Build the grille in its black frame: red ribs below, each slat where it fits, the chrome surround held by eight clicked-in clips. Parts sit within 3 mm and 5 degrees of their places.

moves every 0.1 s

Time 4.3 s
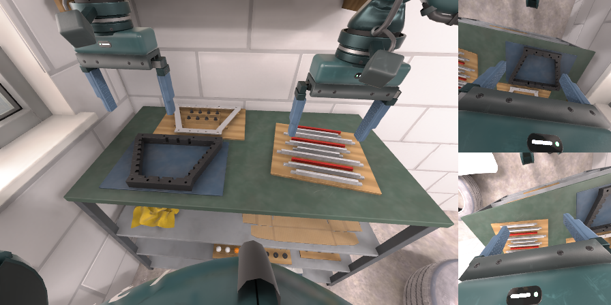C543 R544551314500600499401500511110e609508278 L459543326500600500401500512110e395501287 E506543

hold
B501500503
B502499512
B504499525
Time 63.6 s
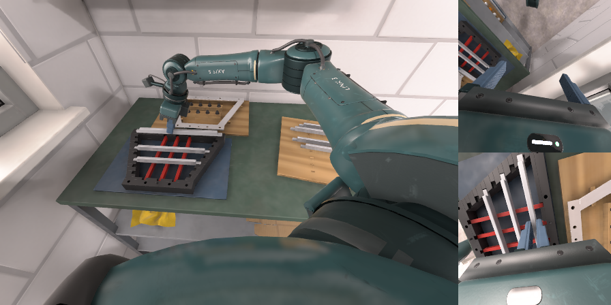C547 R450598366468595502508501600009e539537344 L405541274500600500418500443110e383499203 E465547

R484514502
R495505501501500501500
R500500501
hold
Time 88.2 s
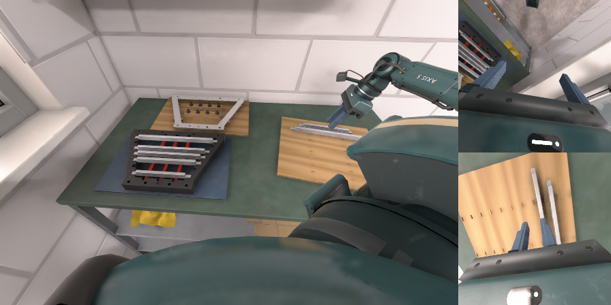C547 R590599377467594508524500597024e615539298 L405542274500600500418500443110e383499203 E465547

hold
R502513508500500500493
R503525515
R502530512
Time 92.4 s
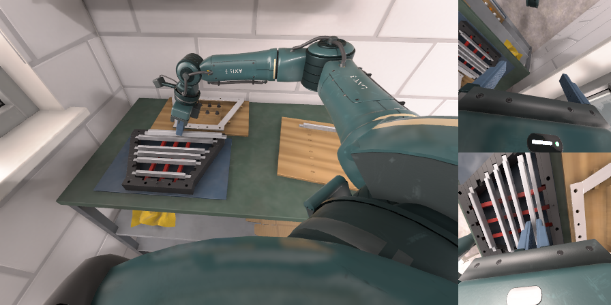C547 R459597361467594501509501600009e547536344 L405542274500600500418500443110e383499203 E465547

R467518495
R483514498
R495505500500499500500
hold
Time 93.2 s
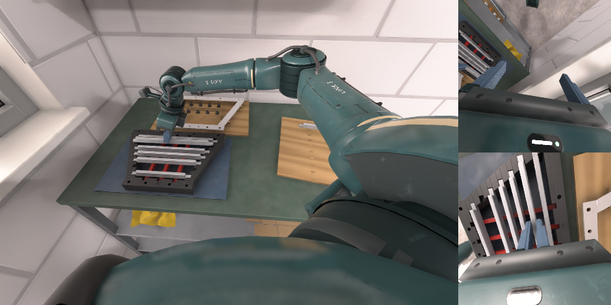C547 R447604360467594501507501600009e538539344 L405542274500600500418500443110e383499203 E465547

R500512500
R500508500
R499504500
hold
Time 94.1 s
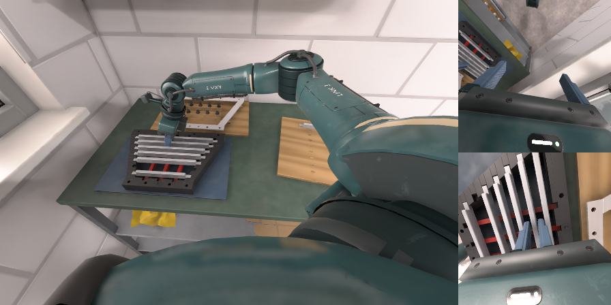C547 R447608360467594501507501600016e538541344 L405542274500600500418500443110e383500203 E465547

hold
hold
R503483501
R510468501500501500508
R527471504
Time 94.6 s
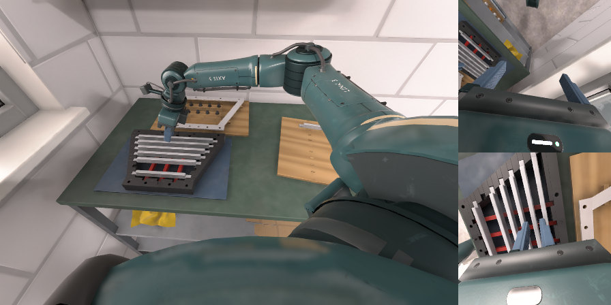C547 R450599360466594502508501600024e540538344 L405542274500600500418500443110e383499203 E465547

R544486507500501500500e542490499
R553495510500502500500
R555499509500502500500
R555501508500502500500
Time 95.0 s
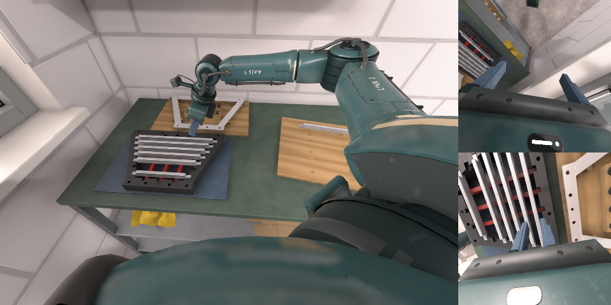C547 R473597364466594503510501599024e560536343 L405542274500600500418500443110e383500203 E465547

R555502509500502500500
R555502509
R555502508500501499500
R555501508500502499500
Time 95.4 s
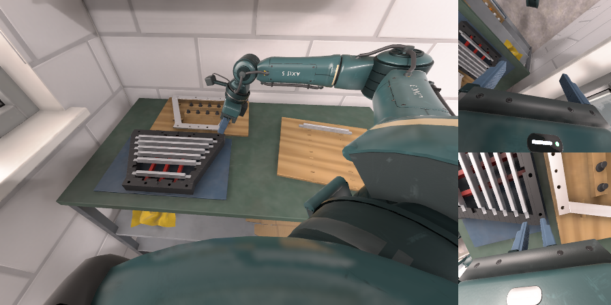C547 R493598367466594504512500599024e580537336 L405542274500600500418500443110e383500203 E465547

R555501509500502500500
R555501509500502500500
R555501509499502500500
R555501508499502500500
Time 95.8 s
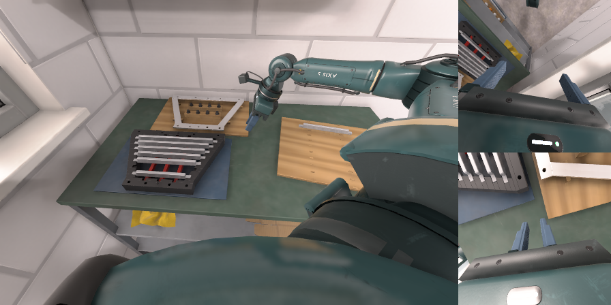C547 R519598372466594505516501599024e596538325 L405542274500600500418500443110e383500203 E465547

R555502508500502500500
R556502509500502499500
R556501509500502499500
R555501509
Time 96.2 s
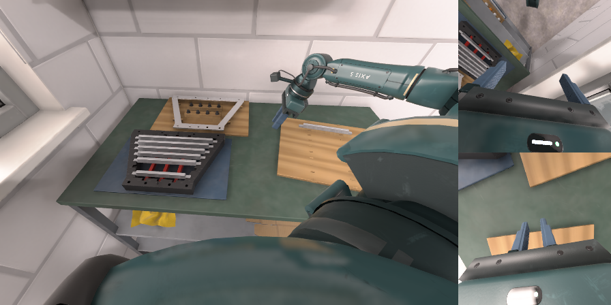C547 R543599375467594506519500598024e606537314 L405542274500600500418500443110e383500203 E465547

R555501508500502500500e514502479
R554501508500502500500e512505482 Le500502500
R555501508500502500500
R554501509500502500500
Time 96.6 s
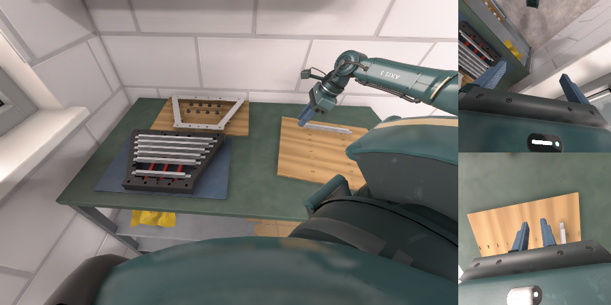C547 R567598379466594507521500598024e611538306 L405541274500600500418500443110e383500203 E465547

R555502508
R554501508500502500500
R552501508
R543501507500502499500
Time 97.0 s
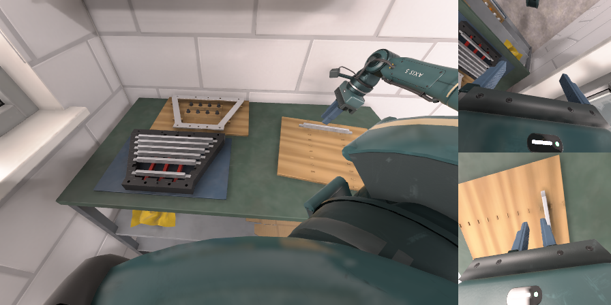C547 R589599383466594508524500597024e612538304 L405541274500600500418500443110e383500203 E465547

R530501505
R516500502
hold
hold
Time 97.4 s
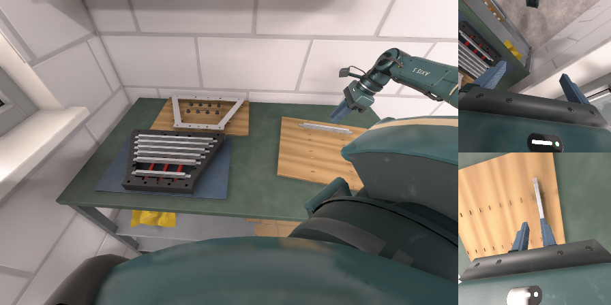C547 R595599384467594508524500597024e612538305 L405541274500600500418500443110e383500203 E465547

hold
R502513508501500500493
R503526515
R502530513
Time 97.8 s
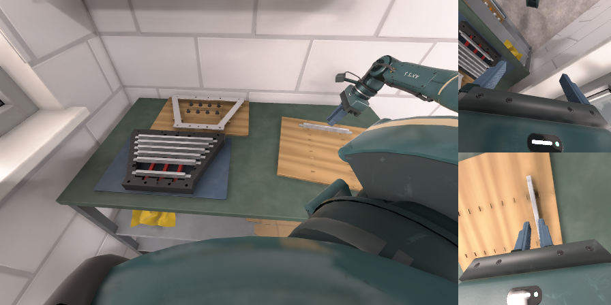C547 R596606387467594509524500597017e610538308 L405541274500600500418500443110e383500203 E465547

R501526506
R501516501
hold
hold
hold
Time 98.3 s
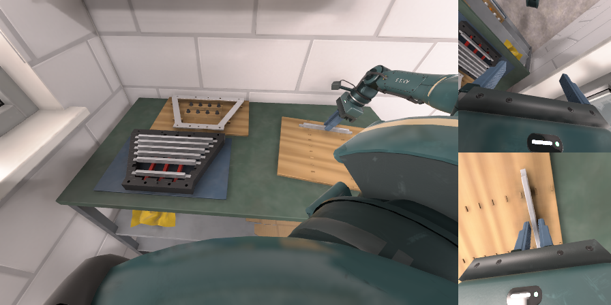C547 R596612388467594509524499597017e608538312 L405541274500600500418500443110e383500203 E465547

hold
R499500500500500500483
hold
R500500500
hold
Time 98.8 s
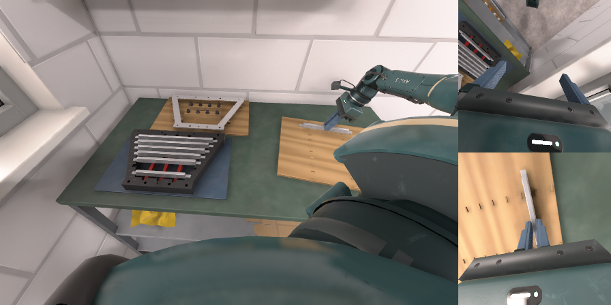C547 R596612388467594509524499597009e608538312 L405541274500600500418500443110e383500203 E465547

hold
hold
R500484500
R497468498
R487463493500501500500
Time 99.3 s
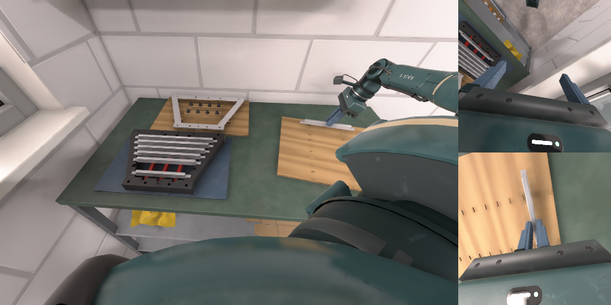C547 R595605388467594509524499597009e609538309 L405541274500600500418500443110e383500203 E465547

R475469487499502500500e511502482 Le500499500
R464481481499502500500
R457494478500502501500
R454501476500503500500
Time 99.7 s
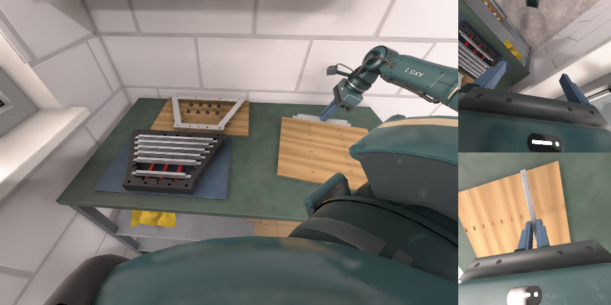C547 R581597380468594510527499596009e613539302 L405542274500600500418500443110e383500203 E465547

R453501476499503500500
R453501476499503501500
R453501476e500503497
R453501476500502500500
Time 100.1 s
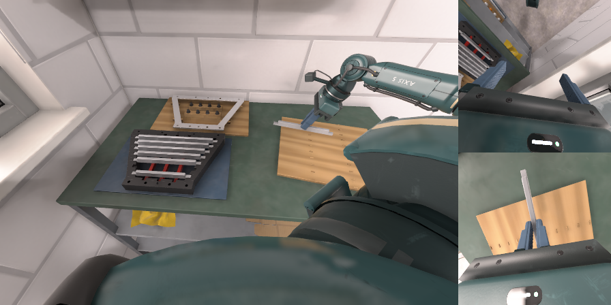C547 R561597370468594511531500595009e615538299 L405542274500600500418500443110e383500203 E465547

R453501476500503500500
R453502476499503500500
R453501477499503501500
R453501477500503501500
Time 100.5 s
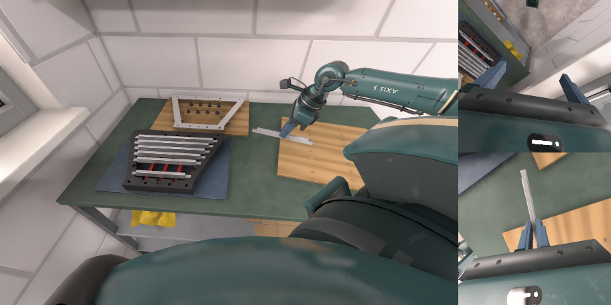C547 R541598360469594511535500594009e613538302 L405542274500600500418500443110e383500203 E465547

R453501476
R453501476500502500500
R453501476500503500500
R453500476500503500500
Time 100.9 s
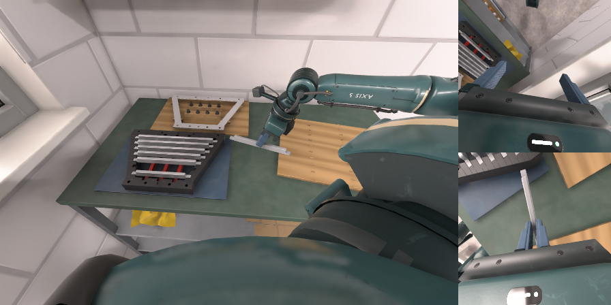C547 R524598350469594513538500593009e607537313 L405542274500600500418500443110e383500203 E465547

R455501477499503501500
R462501481
R471500485500502501500e479499522
R484500492e487498513
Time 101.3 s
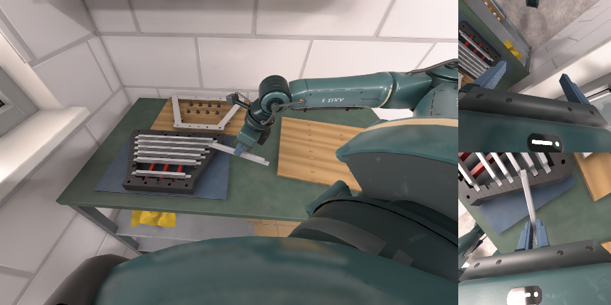C547 R507599341469594513541501591009e596538324 L405542274500600500418500443110e383499203 E465547

Re495498504
R500500500
hold
B500500501
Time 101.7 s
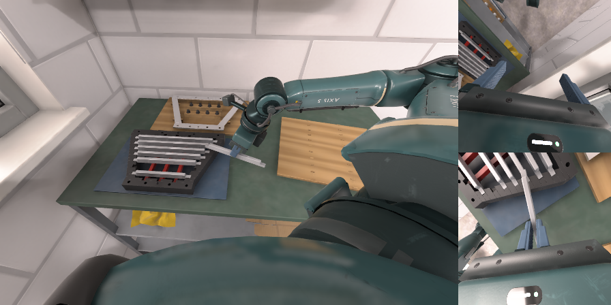C547 R504599340469594513542501591009e595538325 L405542274500600500418500443110e383500203 E465547

B502501509
B504504524
B507507542
B510509556
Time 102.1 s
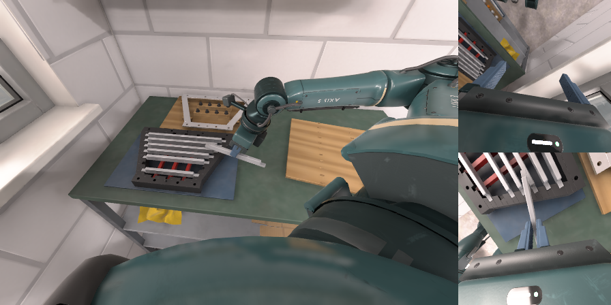C547 R504599340468594513542501591009e595538325 L405542274500600500418500443110e382500203 E465547

B512511564
B512511567
B511511566
B510510560
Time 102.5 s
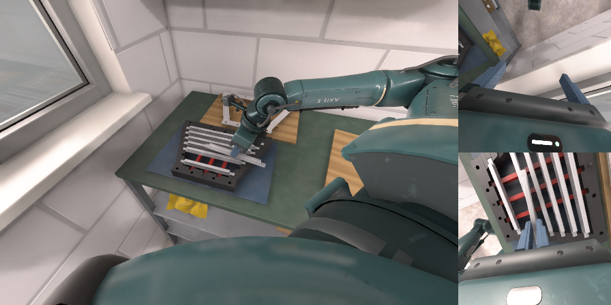C547 R504599340469594513542501591009e592538327 L405542274500600500418500443110e383500200 E465547

B508508549
B506505534
B503502516
hold
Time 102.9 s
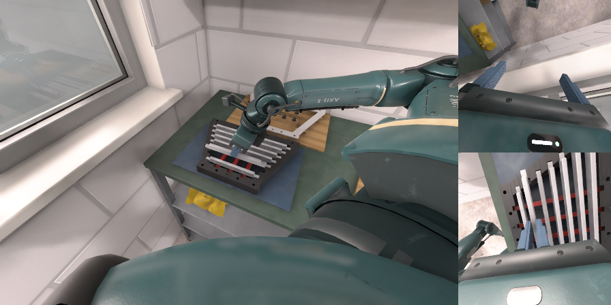C547 R504599340469594513542501591009e595538325 L405542274500600500418500443110e383500203 E465547

hold
R503507502500501500500 B500500501
R505512503
R505510502500501500500
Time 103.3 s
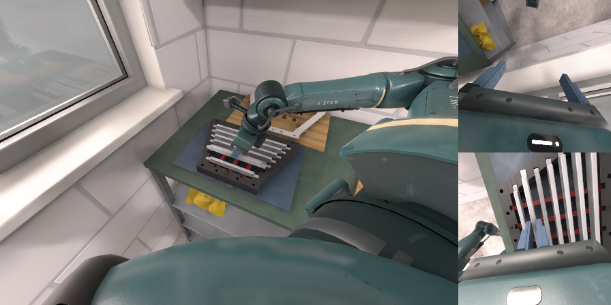C547 R505601340469594514543501590009e596538325 L405542274500600500418500443110e383500203 E465547

hold
hold
hold
R498504499
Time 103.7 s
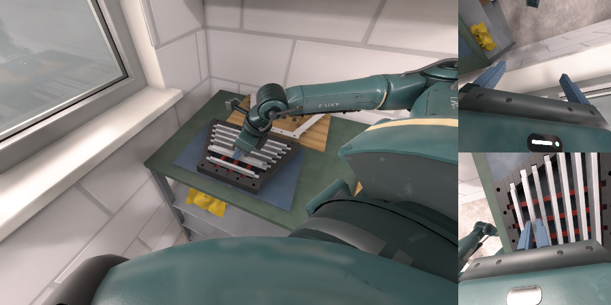C547 R506602341469594514543501590009e596538324 L405542274500600500418500443110e383500203 E465547

R496509498
R497512498
R499512499
R501509499
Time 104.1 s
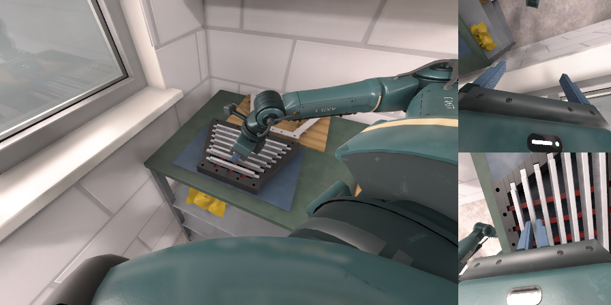C547 R504605340468594515543501590009e595539325 L405542274500600500418500443110e383500203 E465547

R502506499499500498500
hold
hold
R502501499
R502496499
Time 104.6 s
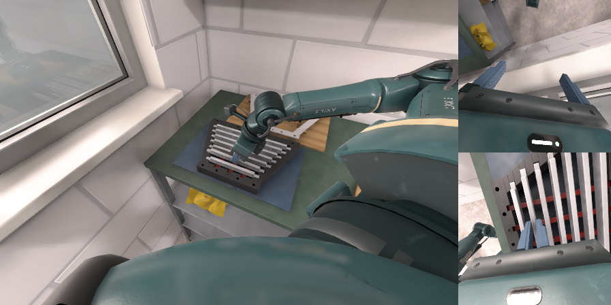C547 R505606340468594515543501590009e595539325 L405542274500600500418500443110e383500203 E465547

R501495499
hold
hold
hold
R500503500
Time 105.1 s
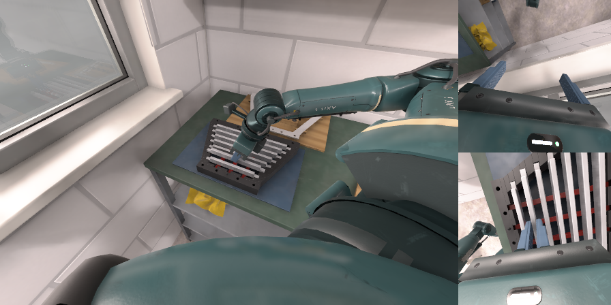C547 R505605340469594514543501590009e595539325 L405542274500600500418500443110e383500203 E465547

R500506500
R500508500
R500508500
R500506500
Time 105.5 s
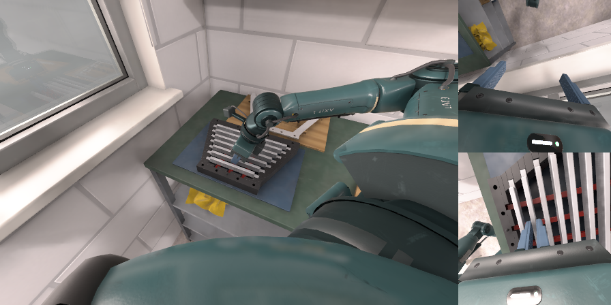C547 R505607340470594514543500590009e594539326 L405542274500600500418500443110e383500203 E465547

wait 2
R499498501
R499492501
R499491501
hold
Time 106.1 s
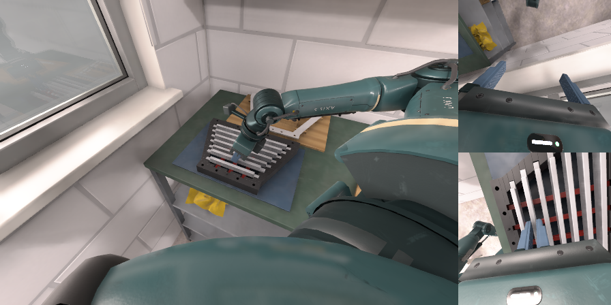C547 R505605340470594514543501590009e595539326 L405542274500600500418500443110e383500203 E465547

R499499500
hold
hold
R500503500
R500507500
